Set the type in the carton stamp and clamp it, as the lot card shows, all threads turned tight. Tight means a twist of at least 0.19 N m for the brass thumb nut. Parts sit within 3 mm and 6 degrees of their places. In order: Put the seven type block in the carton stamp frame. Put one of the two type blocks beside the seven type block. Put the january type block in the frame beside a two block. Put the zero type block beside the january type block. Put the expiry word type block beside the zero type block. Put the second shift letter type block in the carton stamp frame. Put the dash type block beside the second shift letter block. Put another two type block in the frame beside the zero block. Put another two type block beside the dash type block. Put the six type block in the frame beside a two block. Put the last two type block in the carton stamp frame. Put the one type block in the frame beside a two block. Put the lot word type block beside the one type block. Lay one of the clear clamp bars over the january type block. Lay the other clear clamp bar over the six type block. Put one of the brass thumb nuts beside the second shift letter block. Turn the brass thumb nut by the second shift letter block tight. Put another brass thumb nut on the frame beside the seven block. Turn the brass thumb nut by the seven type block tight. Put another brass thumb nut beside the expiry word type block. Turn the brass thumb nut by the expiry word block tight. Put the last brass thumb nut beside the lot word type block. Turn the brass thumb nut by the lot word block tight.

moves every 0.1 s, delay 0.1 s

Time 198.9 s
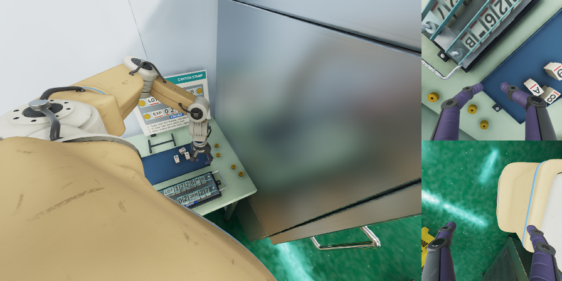C551 R556732176500600500427500568126t500426646i500574647e575608175 L494654349500600500402500520032t500524646i500476647e451553352 E543550

L525505544501464500500e529507498
L525505543501465499500e531508496
L525505543501464499500e538510493
L521505538501469500500
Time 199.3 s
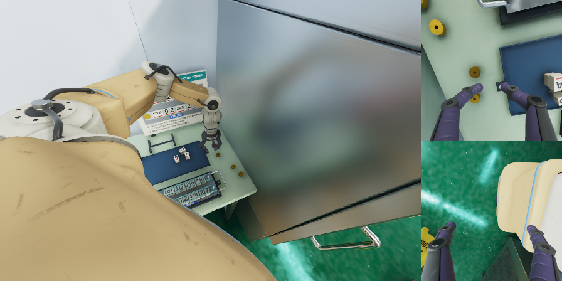C551 R556732176500600500427500568126t500426646i500574647e575608175 L504657366500600499404500471032t500524646i500476647e461555351 E543550

L516505528501478500500
L510504517502486500500
L503501506
L499499501
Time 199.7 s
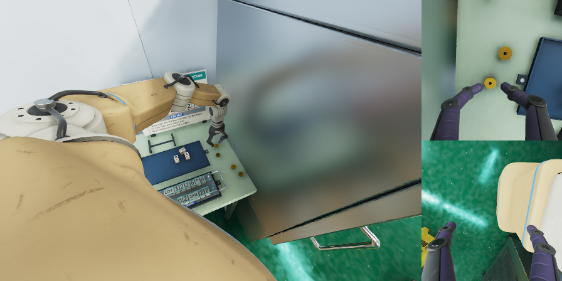C551 R555732176500600500427500568126t500426646i500574647e575608175 L510659377500600499417500444032t500524646i500476647e476560346 E543550

L499499500
L499499499500500500500
hold
hold
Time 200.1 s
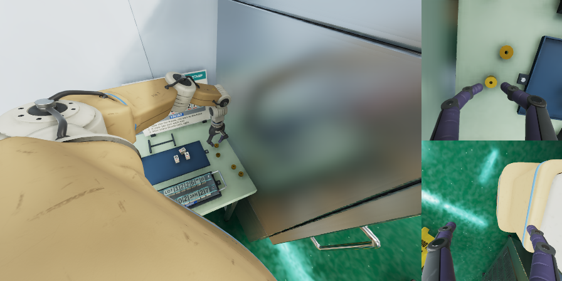C551 R555732176500600500427500568126t500426646i500574647e575608175 L510660377500600500417500444032t500524646i500476647e477560346 E543550

hold
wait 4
L500502497
L501505497
L501508497
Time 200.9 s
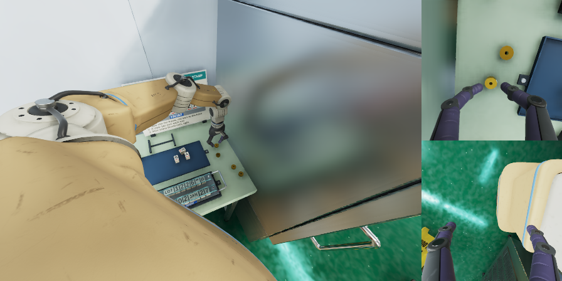C551 R555732176500600500427500568126t500426646i500574647e575608175 L510661377500600500417500444032t500524646i500476647e477561345 E543550

L500508498t500495500i500506500
L499505499
L499502499t500495500i500506500
Lt500499500i500503499
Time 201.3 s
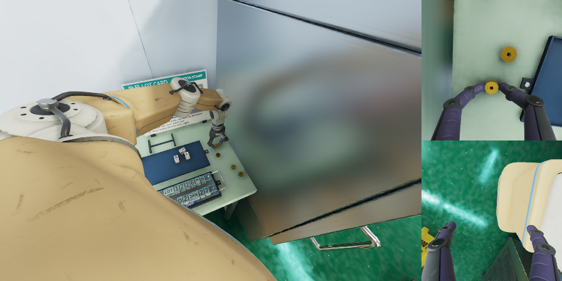C551 R555732176500600500427500568126t500426646i500574647e575608175 L511664377500600500417500444024t500520646i500480647e480563343 E543550

Lt500495498i500508497
Lt500491497i500514495
L499497497t500489496i500516494
L497489491
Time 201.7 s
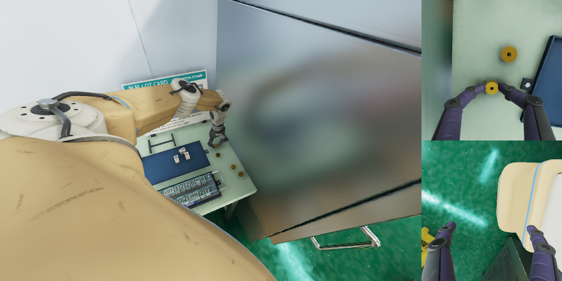C551 R555732176500600500427500568126t500426646i500574647e575608175 L511664376500600500417500444020t500519646i500482646e479564343 E543550

L495481482t500489496i500516494
L492480467
L489482454
L488483447
